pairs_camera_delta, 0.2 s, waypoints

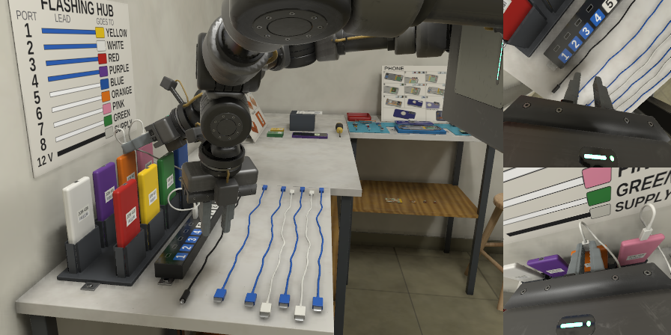R -257 -45 947, -89 37 26, 16 -27 95, 11. L -61 98 751, -11 83 54, 93 -11 35, 25. Base. Camera 394, 0 -96 -28

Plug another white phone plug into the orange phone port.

R: position x=+0 y=-1 z=+0 rotation rx=+0.0 ry=-0.3 rz=-0.4 grip=-11 | L: position x=+0 y=+0 z=+0 rotation rx=+0.4 ry=-0.6 rz=+0.2 | base forward=+0 left=+0 turn_left=+0.0
